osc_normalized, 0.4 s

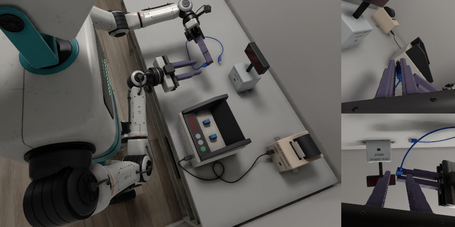R 468 162 133, 96 19 -22, -15 97 19, 36. L 536 185 134, 17 -96 -22, -48 -28 83, 12. Base. Camera 200 -292 797, 16 38 -91, 97 -25 6

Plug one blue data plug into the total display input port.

[0.000, 0.000, 0.000, 0.000, 0.000, 0.000, 0.44, -0.020, -0.018, 0.025, -0.103, 0.059, 0.092, 1.00, 0.000, 0.000, 0.000]
